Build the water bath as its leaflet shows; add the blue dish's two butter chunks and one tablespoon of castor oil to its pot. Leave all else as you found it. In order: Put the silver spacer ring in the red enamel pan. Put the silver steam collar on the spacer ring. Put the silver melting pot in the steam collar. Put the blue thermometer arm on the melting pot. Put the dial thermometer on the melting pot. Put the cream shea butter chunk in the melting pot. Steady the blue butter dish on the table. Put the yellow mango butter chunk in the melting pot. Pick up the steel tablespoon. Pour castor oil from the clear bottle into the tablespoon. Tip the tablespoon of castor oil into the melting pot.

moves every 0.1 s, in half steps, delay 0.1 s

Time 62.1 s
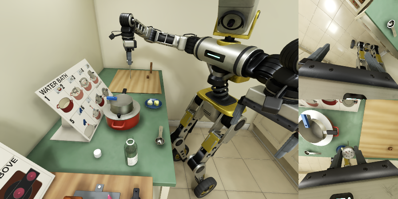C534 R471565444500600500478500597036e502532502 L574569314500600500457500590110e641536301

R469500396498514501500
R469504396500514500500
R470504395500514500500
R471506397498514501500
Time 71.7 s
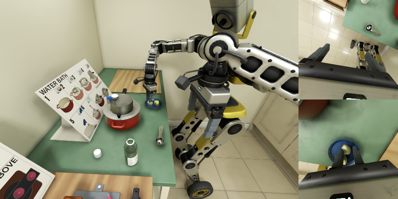C534 R504625439500600499457501590028e518556509 L541569329500600500487500599110e600536296

R501528506
hold
hold
hold
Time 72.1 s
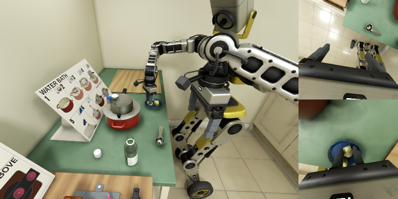C534 R504627439500600498457502590029e518557509 L541569329500600500488500599110e600536296

hold
hold
R501512506504500500497
R500512504504500500496
R498510505502502499500
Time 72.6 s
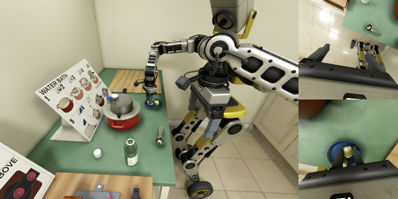C534 R504628439500600499457501590025e518557508 L541569329500600500488500599110e600536296

hold
hold
hold
R500486504
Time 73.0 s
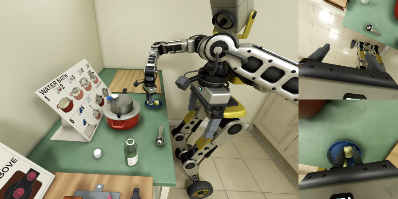C534 R504628439501600499457501590025e518557509 L541569329500600500488500599110e600536296

R499460503
R494430494501502502500
R489412488501504502500
R479408475500508500500
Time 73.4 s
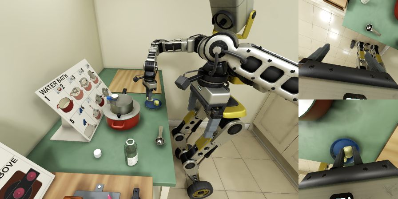C534 R503615438500600500459500591025e517551509 L540569329500600500488500599110e600536296

R472410465500512500500
R464414458502514499500
R459422454502516499500
R453438443500520500500
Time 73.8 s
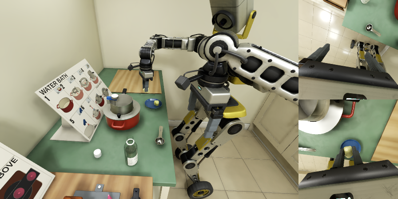C534 R496596430501600500468500595025e513543499 L540569329500600500488500599110e600536296

R444456435498522501500
R438478427498524501497
R435496426501526502496
R438506427501526502509
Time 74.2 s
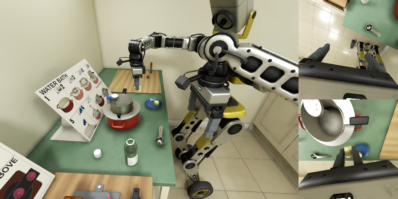C534 R483590415501600500486500599022e510539481 L540569329500600500488500599110e600536296

R441510434499524503497
R454510450499518503500
R469508464499512503500
R483504482
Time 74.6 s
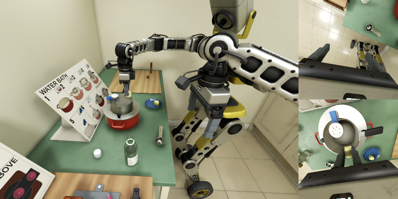C534 R473592403501600500500500600021e512540464 L540569329500600500488500599110e600536296

hold
hold
hold
hold
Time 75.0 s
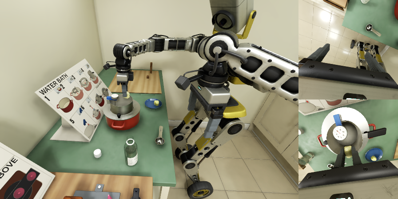C534 R472592403500600500500500600021e512540463 L540569329500600500488500599110e600536296

hold
R496524500
R495548498502502499500
R496564497
R497568499
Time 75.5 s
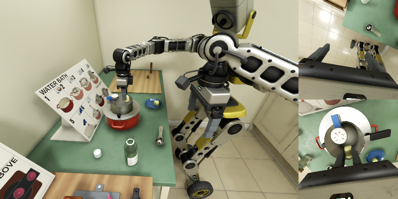C534 R471600402500600501501499600021e513544461 L540569329500600500487500599110e600536296

R500570500
R500566500
R500552500
R500536500
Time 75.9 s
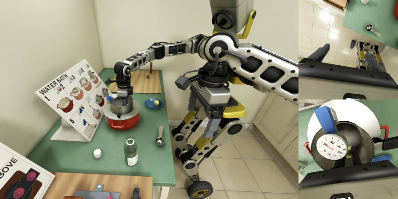C534 R471614402500600501501499600020e514551460 L540569329500600500488500599110e600536296

R500520500
hold
hold
hold
R500500500500500500511
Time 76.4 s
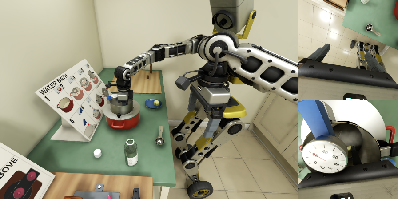C534 R471617402500600501501499600020e514552459 L540569329500600500488500599110e600536296

hold
hold
hold
hold
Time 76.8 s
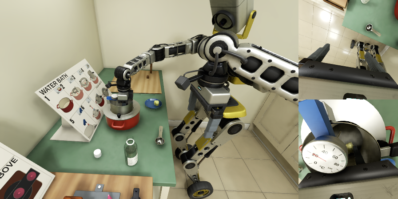C534 R471617402500600501501499600031e514552459 L540569329500600500488500599110e600536296

hold
hold
R500478500
R500452500
R500428500
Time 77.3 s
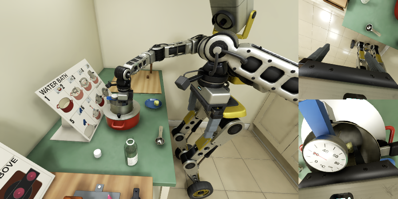C534 R471613402500600500501500600031e514550460 L540569329500600500488500599110e600536296

R503414501
R512412509500508500500
R526424522500518500507
R549460539500534500500
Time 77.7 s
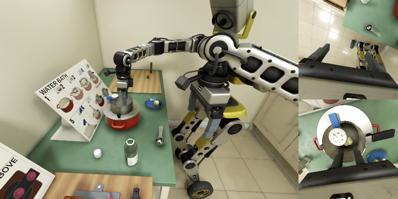C534 R473596404500600500505500600031e512541466 L540569329500600500488500599110e600536296

R569496551500546500508
R578516560499552498500
R579520562501554497505
R578524560501552497500
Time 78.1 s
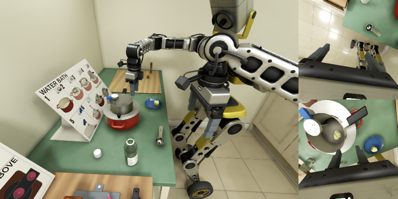C534 R488594415499600500538501593049e511542486 L540569329500600500488500599110e600536296

R577528558501552497503e510510572
R577534558499552498500e513508570
R575538555499550498500e516518562
R569542551501546497500
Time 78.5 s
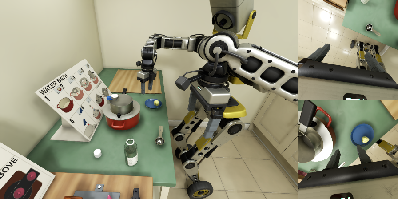C534 R504600427499600499570501572052e513544501 L540569329500600500488500599110e600536296

R562542546501542497500
R547534536502532499500
R531524524500520500500
R515514510499510498500
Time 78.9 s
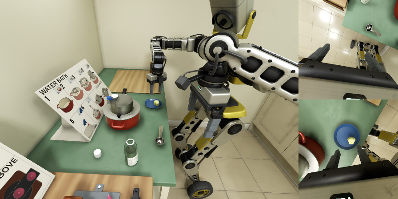C534 R516608436499600500587501550052e516548509 L540569329500600500488500599110e600536296

hold
hold
R502500499
hold
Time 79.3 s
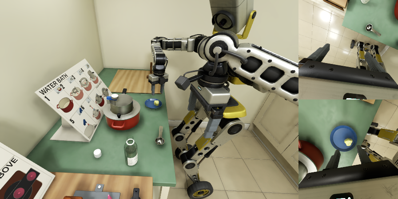C534 R517609437500600500588500547052e517549509 L540569329500600500488500599110e600536296

hold
hold
R499512503500516500500
R499522503500532500497
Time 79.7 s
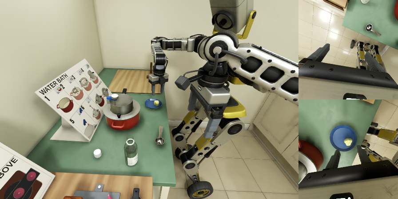C534 R517610437500600500590500544052e517550509 L540569329500600500488500599110e600536296

R499524503502534499500
R498520501501528502500
R501518497500524500500e505532497
R501516497500522500500e522590499
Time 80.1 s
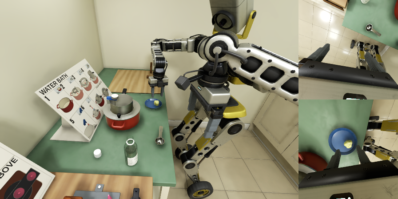C534 R517614437500600500597500522049e517554509 L540569329500600500488500599110e600536296

R500520500500524500500e545638494
R497524504500528500497e559644486
R497526504501528502500e561620478
R499534503501522502500e551584481
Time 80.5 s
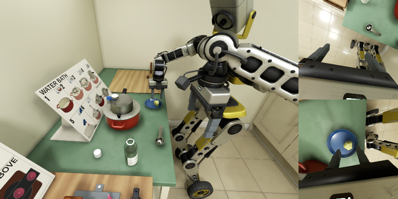C534 R517619437500600500600500503046e528582506 L540569329500600500488500599110e600536296

R501544502501512502500e535546493
R500544500
R500534500
R500520500500500500500
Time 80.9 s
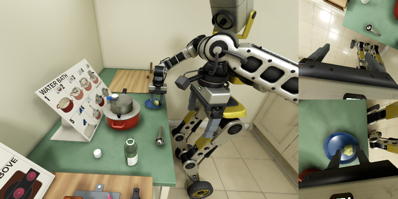C534 R517627437500600500600500498047e534589506 L540569329500600500488500599110e600536296

R498512501
hold
hold
hold
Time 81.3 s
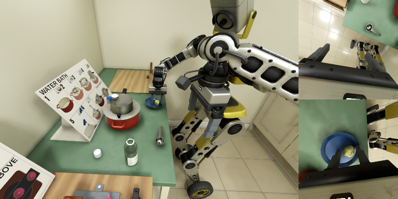C534 R517627438501600500600499498047e534589506 L541569329500600500488500599110e600536296

hold
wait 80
R496504500
R496498500
R497492499
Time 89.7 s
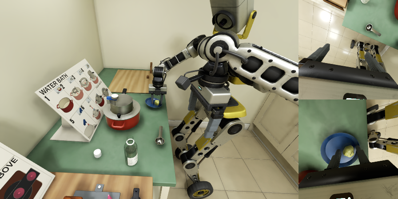C534 R517627438501600500600499497046e533589505 L541569329500600500488500599110e600536296

R500488500
R500480500
R500474500500498500503
R500466500500490500500
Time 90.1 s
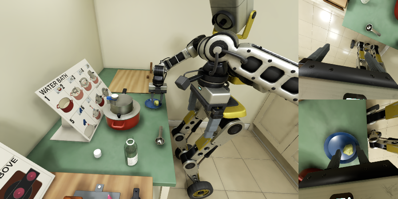C534 R517624438500600500600500498046e532587505 L540569329500600500488500599110e600536296

R500462500500480500500
R500470500500458500500
R499480498500438500500e472456511
R500486500500428500500e467440518
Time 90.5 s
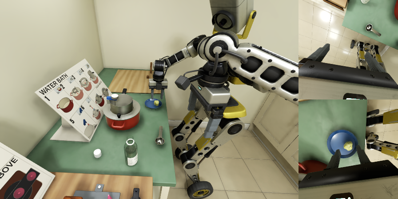C534 R517617437500600500598500521049e528582506 L540569329500600500488500599110e600536296

R500488500500426500500e472444515
R500488500500426500500e477450512
R500486500499426498500e480452509
R501486502499426498500e486464508
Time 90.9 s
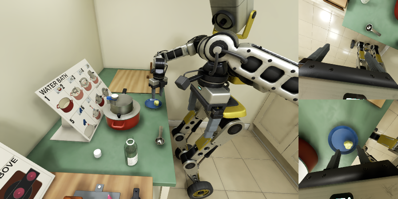C534 R517614437499600500572500569049e522570508 L540569329500600500488500599110e600536296

R500488500500428500503
R500488500500428500500
R500488500500432500500
R500490500500446500500
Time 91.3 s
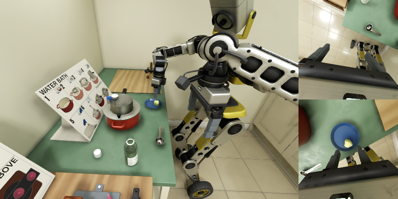C534 R517611437500600500526500597052e521566509 L540569329500600500488500599110e600536296

R500494500500464500500
R500496500500482500500
R500498500500494500500
hold
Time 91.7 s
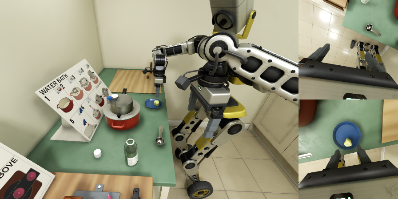C534 R517610437500600500503500600052e520564509 L540569329500600500488500599110e600536296

hold
R499520498500500500496
R499540498500500500493
R501556497
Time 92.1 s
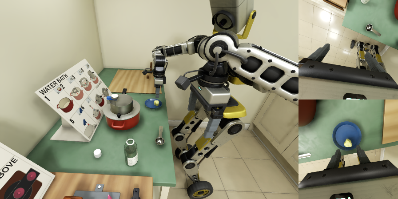C534 R517614437500600500502500600045e521566509 L540569329500600500488500599110e600536296

R502562499
R502556499
R500544500
R500532500
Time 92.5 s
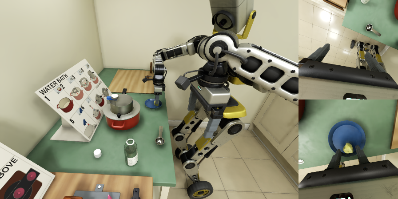C534 R517626437500600500502500600045e523571509 L540569329500600500488500599110e600536296

R499522498
R500512500
hold
hold
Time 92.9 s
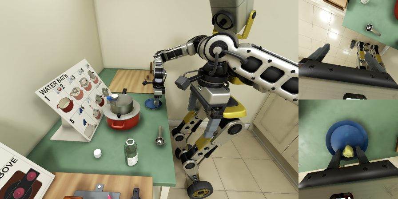C534 R517629437500600500502500600045e524573509 L540569329500600500488500599110e600536296

hold
R500500500500500500497
R500500500500500500496
hold
R500500500500500500497
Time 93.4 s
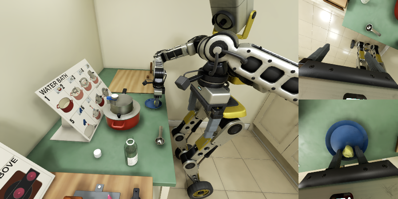C534 R517629437500600500502500600041e524573509 L540569329500600500488500599110e600536296

hold
R500500500500500500497
hold
R500500500500500500497
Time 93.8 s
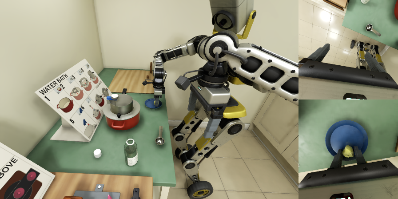C534 R517629437500600500502500600035e524573509 L540569329500600500488500599110e600536296

hold
R500500500500500500497
hold
hold
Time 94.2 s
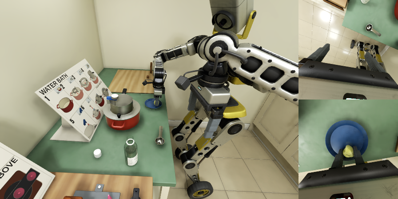C534 R517629437500600500502500600030e524573509 L540569329500600500488500599110e600536296

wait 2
R500474500
R498446496
R488422491
R478412480
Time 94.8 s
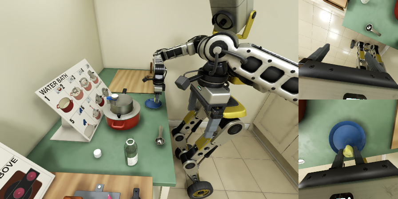C534 R516619436500600500502500600030e522569508 L540569329500600500488500599110e600536296

R464410467500500500497
R452416458500500500496
R441428450e467440443
R433440443e469432439
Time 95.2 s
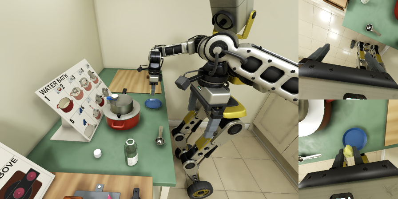C534 R506601428500600500502500600027e515558498 L540569329500600500488500599110e600536296

R427454437500498500500e477448433
R422468433
R419482430
R419490430
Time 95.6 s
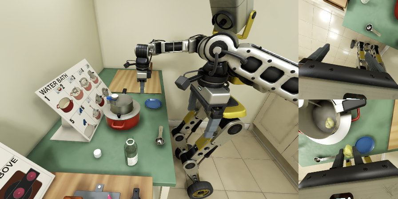C534 R490593413501600500501500600027e511549481 L540569329500600500488500599110e600536296

R421494434499498503500
R425496438
R441498450
R458500464
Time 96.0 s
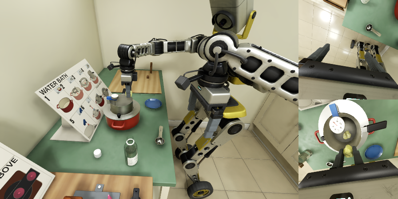C534 R474592400501600500501500600027e513544461 L540569329500600500488500599110e600536296

R476500481
hold
hold
hold
